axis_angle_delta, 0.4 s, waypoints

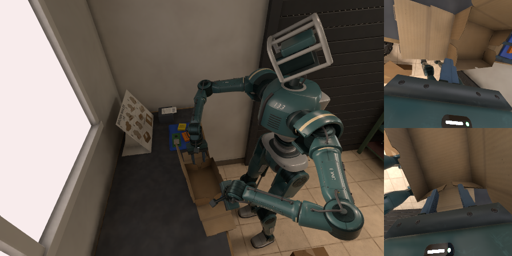R 462 -54 91, -2 18 -98, 100 1 -2, 48. L 416 215 118, 9 -42 -90, -2 -91 42, 0. Base. Camera 610 671 944, -13 -76 -64, -97 22 -6

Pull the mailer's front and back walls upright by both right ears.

right position: 0.2 0.5 -1.2; rotation: -0.22 -0.98 0.02 2.3; gripper: 3.9
left position: -2.6 9.4 -4.3; rotation: -0.97 0.24 -0.06 13.3
base: 0.0 0.0 0.0
